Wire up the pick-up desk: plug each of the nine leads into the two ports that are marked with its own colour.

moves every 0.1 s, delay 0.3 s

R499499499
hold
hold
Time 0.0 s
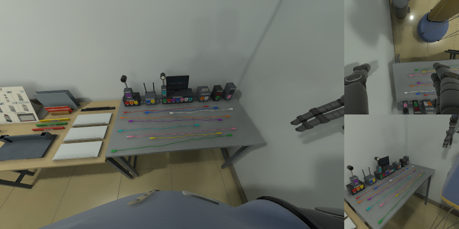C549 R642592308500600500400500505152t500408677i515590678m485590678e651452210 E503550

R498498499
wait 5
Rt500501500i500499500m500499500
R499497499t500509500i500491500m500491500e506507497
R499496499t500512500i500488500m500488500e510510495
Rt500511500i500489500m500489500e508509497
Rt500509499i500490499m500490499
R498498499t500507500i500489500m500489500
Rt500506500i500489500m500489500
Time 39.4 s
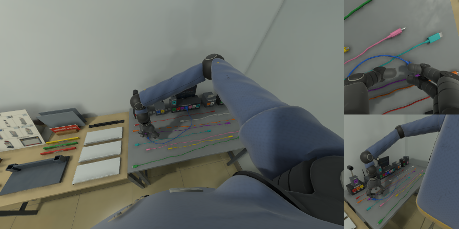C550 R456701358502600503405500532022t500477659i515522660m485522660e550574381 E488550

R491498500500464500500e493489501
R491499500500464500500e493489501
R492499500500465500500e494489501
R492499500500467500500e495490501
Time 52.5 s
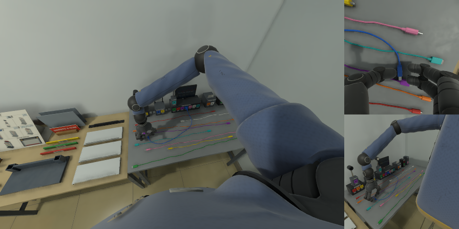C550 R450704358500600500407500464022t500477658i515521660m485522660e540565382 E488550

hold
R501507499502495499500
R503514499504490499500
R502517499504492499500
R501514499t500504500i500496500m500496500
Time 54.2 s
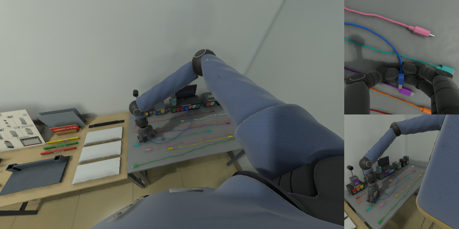C550 R451711359501600504411503455009t500482658i515511660m485516660e538568381 E488550

hold
Rt500519488i500485492
hold
R499496499m500482491
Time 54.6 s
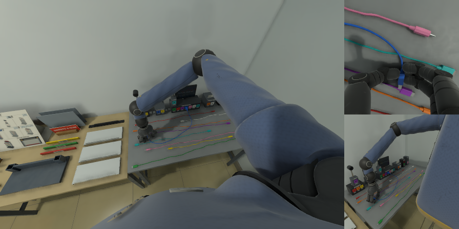C550 R451712359501600504411503455005t500485658i515511659m485514660e538568381 E488550

R499492499i500486492m500483491
R499486499t500515491i500488494m500485493e501491501
R500483499i500489494m500486493e501488501
R500484499e502490501
R499488499i500489494e503494501
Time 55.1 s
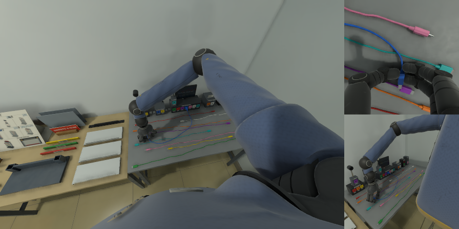C550 R451710359501600504411503455004t500485658i515511659m485514660e538567381 E488550

Re501498500
R499497499
hold
hold
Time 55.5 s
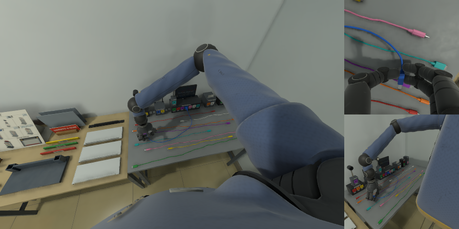C550 R451704359501600504411503455005t500485658i515511659m485514660e539563382 E488550

hold
R502508496495502508500
R505516493491503514500
R507517495493503512500i500488494
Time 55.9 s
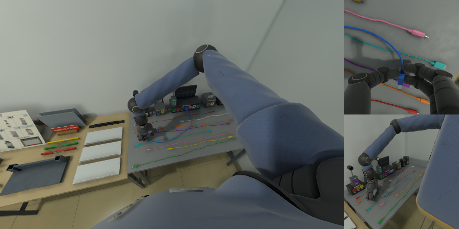C550 R451705359501600504411503455005t500485658i515511659m485514660e539564382 E488550

R503512497t500516490i500488493m500485492
R498507497t500511493i500493495m500490494
Rt500500498i500503499m500500498
Rt500493501i500510501m500507500
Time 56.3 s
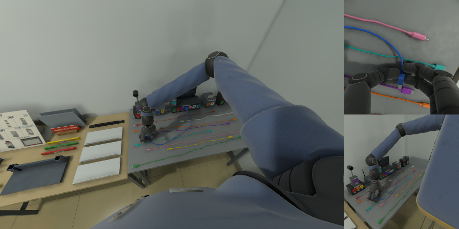C550 R452711357487599496410487459005t500485658i515511659m485514660e553571382 E488550

Rt500491501i500510501m500508500
Rt500491502i500509502m500508501
Rt500493501i500504500m500504500
Rt500495501i500501500m500501500
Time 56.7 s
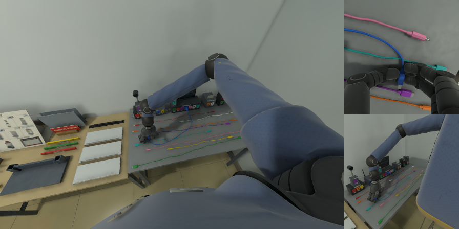C550 R452712357487599496410487459011t500483657i515516659m485517660e555573382 E488550

Rt500496502m500499500
hold
hold
hold
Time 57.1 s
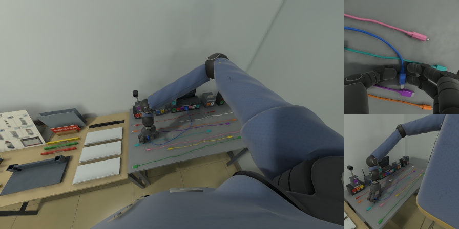C550 R452712357487599496410487459023t500476657i515522660m485522660e554573382 E488550

Rt500498502
R502500501
R504500502t500499502
R507498502
R508496502t500499502
R508495503t500499502e512494501
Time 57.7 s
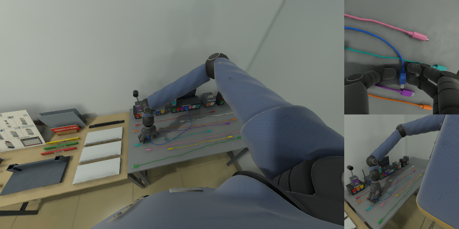C550 R452712357487599496410487459023t500476658i515522660m485521660e555573382 E488550

R507493503t500501500e509492501
R503487501501500498500t500502499
R499481499503500495500
R494480497505500492500t500501499
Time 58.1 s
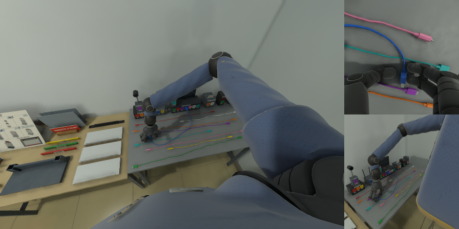C550 R456710358487599496410486459024t500475660i515522660m485521660e558571382 E488550

R493484496506500491500
R495491497504500493500
hold
hold
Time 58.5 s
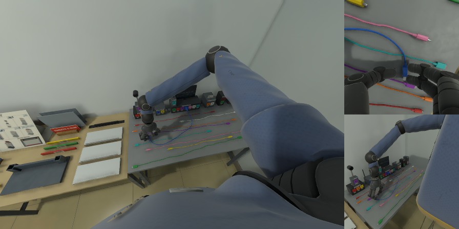C550 R455704358494600501409495458022t500477659i515522660m485521660e553565382 E488550

hold
R499507498497499504500
R498514497495499508500
R499519497495499509500
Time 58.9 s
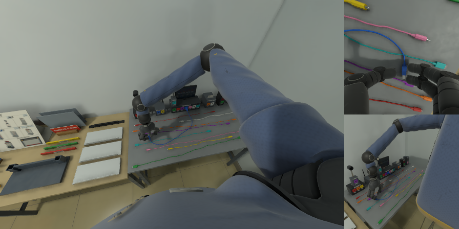C550 R455702358498600503409500458022t500477659i515522660m485521660e546563382 E488550

R499519497496499507500
R498514498
R498508499
R500503500
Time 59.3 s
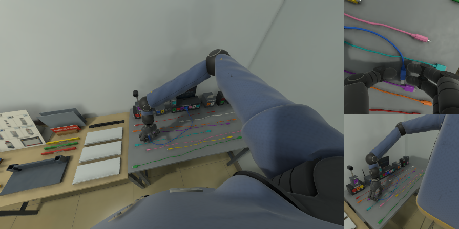C550 R455709357489599497410489457022t500477659i515522660m485521660e554569382 E488550

R502501500
R504499501
R505497501
R506496502
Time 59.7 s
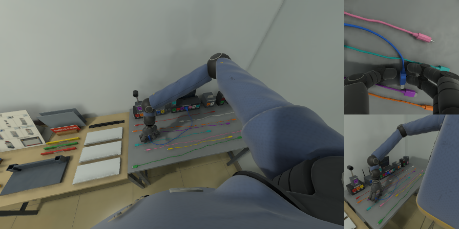C550 R455712358487599496411487457021t500478658i515522660m485521660e557573382 E488550

R506496502
R505495502
R504495501
R502497501
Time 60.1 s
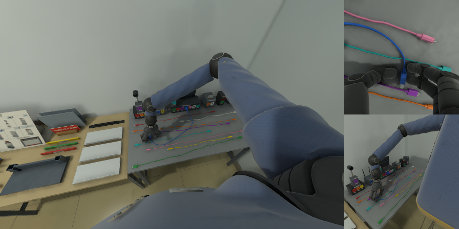C550 R457711358487599496411487457022t500477659i515522660m485521660e559572381 E488550

hold
R500499499
hold
hold
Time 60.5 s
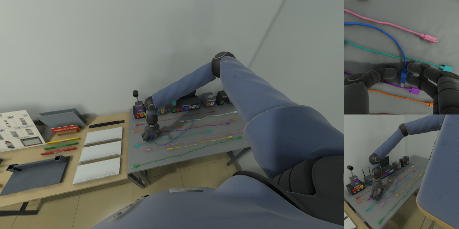C550 R458710359487599496411487457022t500477659i515522660m485521660e562571382 E488550

hold
R501497500
R503495501
R505495501
R505497501
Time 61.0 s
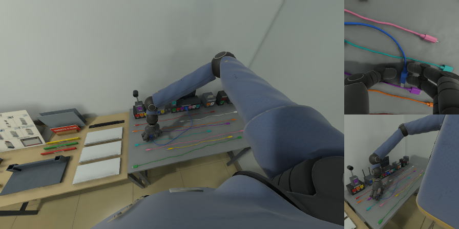C550 R459710359487599496411487457022t500477659i515522660m485521660e562571382 E488550

R505499502
R504499502
R503499501
hold
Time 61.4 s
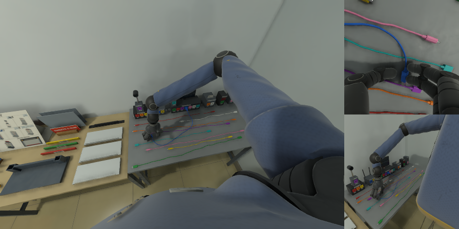C550 R460709360487599496411487457022t500477659i515522660m485521660e564570382 E488550

hold
hold
hold
hold
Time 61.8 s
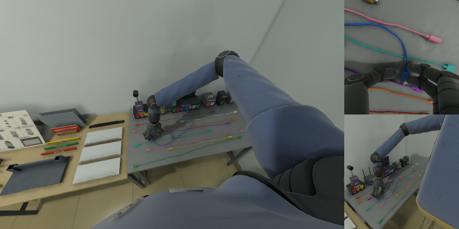C550 R462709361487599496411487457022t500477659i515522660m485521660e565570381 E488550

R500501499
R502503500
hold
hold
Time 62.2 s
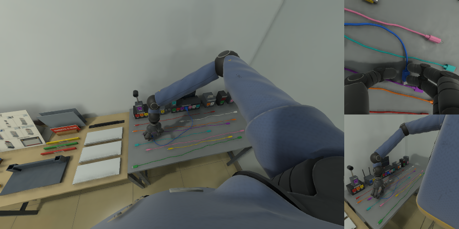C550 R462709361487599496411487457022t500477659i515522660m485521660e565570381 E488550

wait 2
R499499499
R499497499
R499496499
R499494498
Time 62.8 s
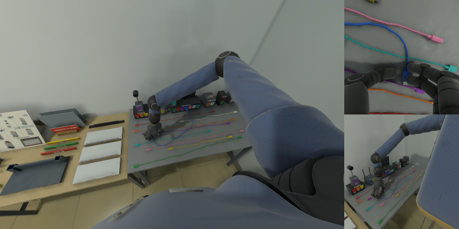C550 R462710361487599496411487457022t500477659i515522660m485521660e566570381 E488550

R495490498503500495500
R490485497506501491500
R488486497506501490500
R491490498505501492500
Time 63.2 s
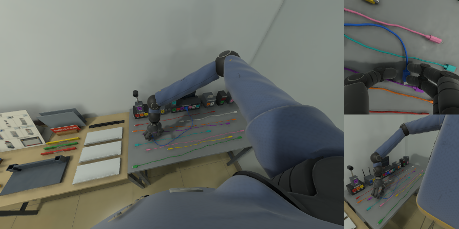C550 R462708361487599496411487457022t500477659i515522660m485521660e566570381 E488550

R496494498
R499497498501500498500
hold
hold
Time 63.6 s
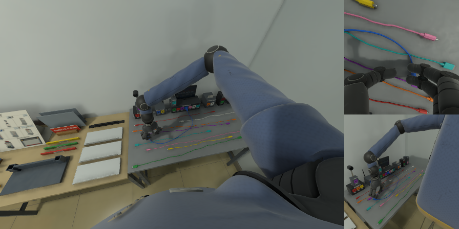C550 R459704361499600504409501458022t500477659i515522660m485521660e552565382 E488550

R495499499500497500500
R490500498500494500500
R483501496500491501500
R479502495500489501500
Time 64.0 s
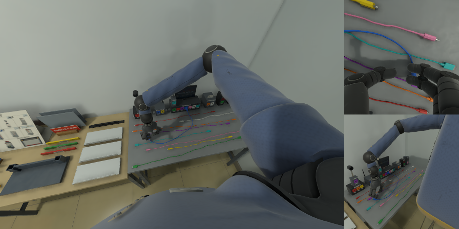C550 R459704360500600504409502458022t500477659i515522660m485521660e549564382 E488550

R481502496499490501500
R486501497499493501500
R493500498500496500500
hold
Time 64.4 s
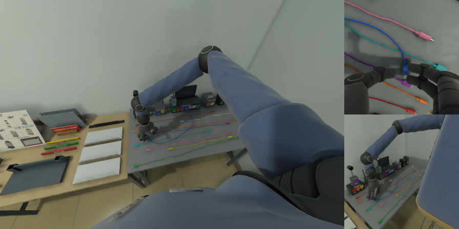C550 R452704359499600503416501446022t500477659i515522660m485521660e544565382 E488550

hold
R500499499
R500501499
R501508499499498500500
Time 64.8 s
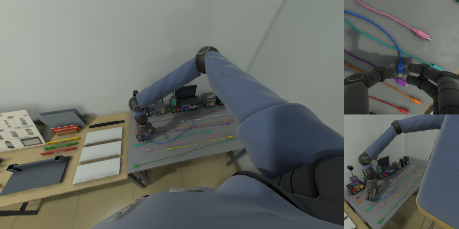C550 R450705359498600503419500442022t500477659i515522660m485521660e541565382 E488550

R502515498499497499500
R501516498499497499500
R499512498
R498505498
R497501497
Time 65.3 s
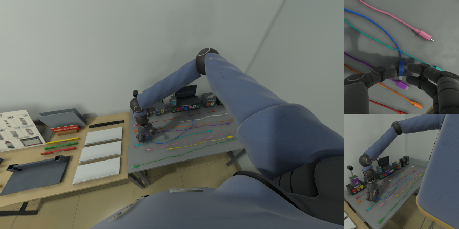C550 R450708359499600502420500440022t500477659i515522660m485521660e541568382 E488550

R495497495
R493495494
R492494494
R492494494
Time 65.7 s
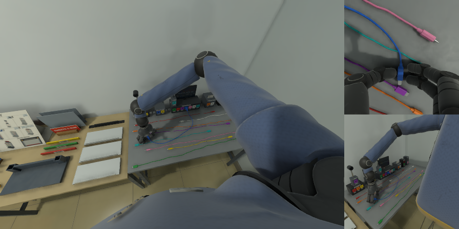C550 R450712358499600501421500439022t500477659i515522660m485521660e540570381 E488550

R494494494
R495494495
R494495495
R493497494
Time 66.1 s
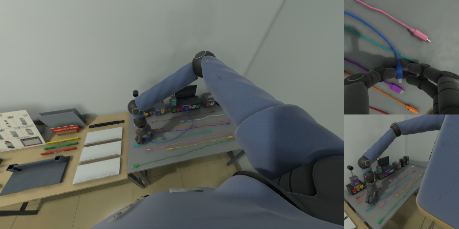C550 R447710356499600501421500439022t500477659i515522660m485521660e538570381 E488550

hold
hold
R499499499
hold
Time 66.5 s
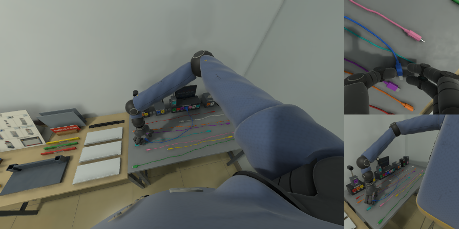C550 R445708355499600501421500439022t500477659i515522660m485521660e536569381 E488550

R500499499499499500500
R505499498495493501500
R510499497489486501500
R513502498487483501500
R510506498488485501500
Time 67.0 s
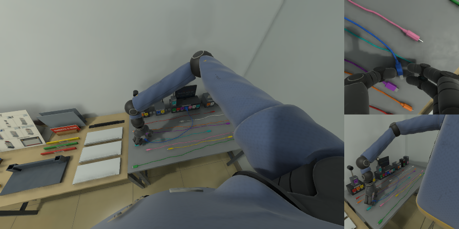C550 R445708354499600501421500438022t500477659i515522660m485521660e536570381 E488550

R506508498493490500500
R502506499
R500503499
R502500501
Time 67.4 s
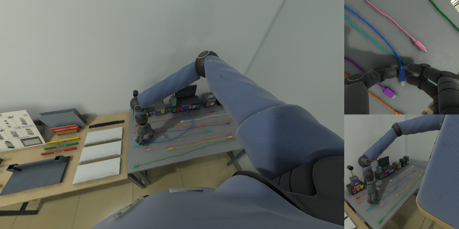C550 R449710353499599485436488424022t500477659i515522660m485521660e542570381 E488550

R503498503
R504497504
R503496504
R503496503
